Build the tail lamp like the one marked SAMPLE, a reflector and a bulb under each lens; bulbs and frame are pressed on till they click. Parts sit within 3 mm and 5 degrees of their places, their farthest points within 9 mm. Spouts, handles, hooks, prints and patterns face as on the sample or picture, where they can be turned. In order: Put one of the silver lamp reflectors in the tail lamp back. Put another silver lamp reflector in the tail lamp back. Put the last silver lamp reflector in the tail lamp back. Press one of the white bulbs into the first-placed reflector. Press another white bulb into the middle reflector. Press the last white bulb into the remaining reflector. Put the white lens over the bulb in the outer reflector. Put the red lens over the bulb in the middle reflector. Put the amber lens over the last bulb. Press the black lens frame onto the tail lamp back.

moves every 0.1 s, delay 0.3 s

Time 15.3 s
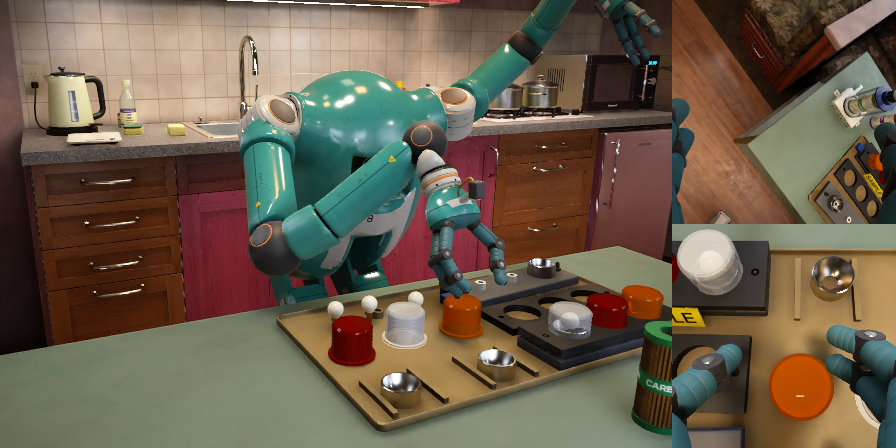C516 R550583458528579446412500453060t500461646i512538647m488538647e473581491 L662497585547577457474466410126t500575645i512426647m488426647e621499666

R477500468500519500500
R477501468499519501500e498491495
R477501468499519501500e499490494
R478501468500518500500e501491495
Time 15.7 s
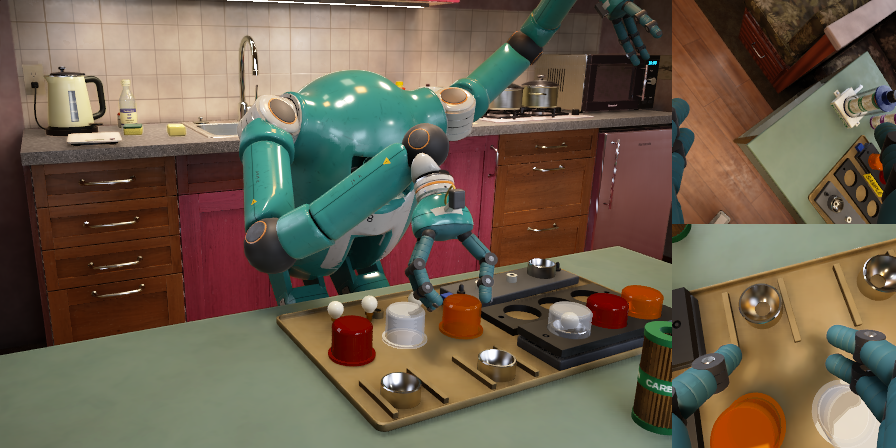C516 R539583444512580441402500480060t500461646i512538647m488538647e472579490 L662497585547577457474466410126t500575645i512426647m488426647e621499666

R478501469500518500500e504491496
R479503470499519500500e506491496
R482506473499519500500e508491497
R485511478500518500500
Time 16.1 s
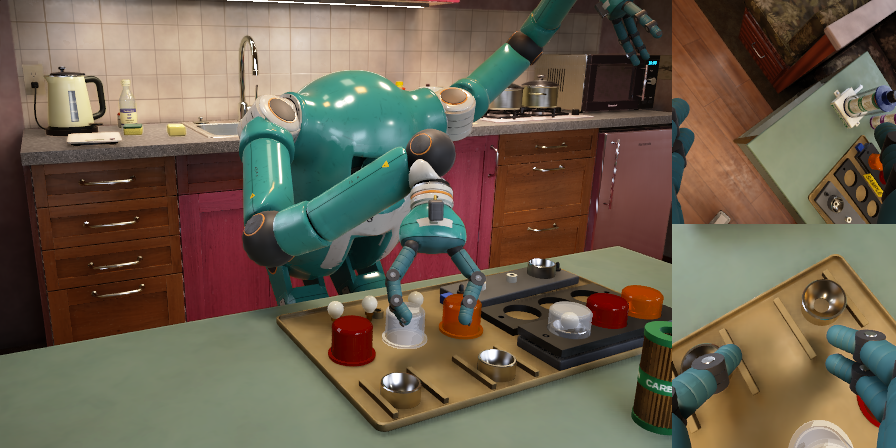C516 R528584430494580440400499509060t500461646i512538647m488538647e472575488 L662497585547577457474466410126t500575645i512426647m488426647e621499666

R489514482500516500500
R493515490500512500500
R498512496499508500500
R500507499499504500500
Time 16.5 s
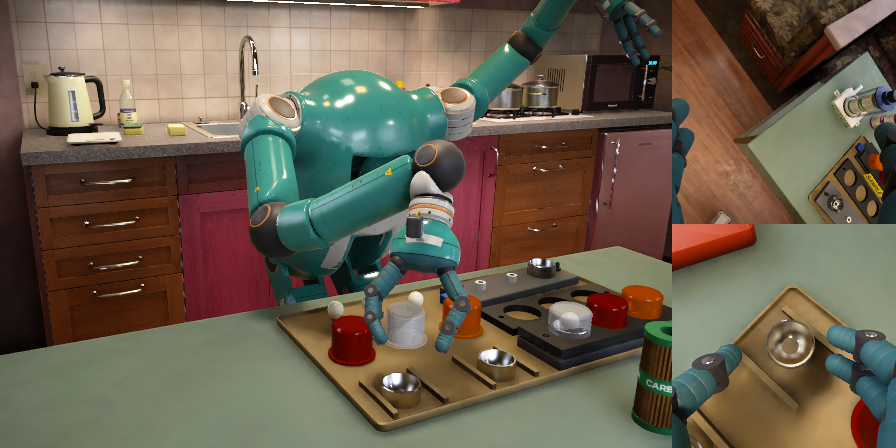C516 R519587417476580445408499539060t500461646i512538647m488538647e476571487 L662497585547577457474466410126t500575645i512426647m488426647e621499666

hold
hold
R500507500
R500513500t500503500i500497500m500497500
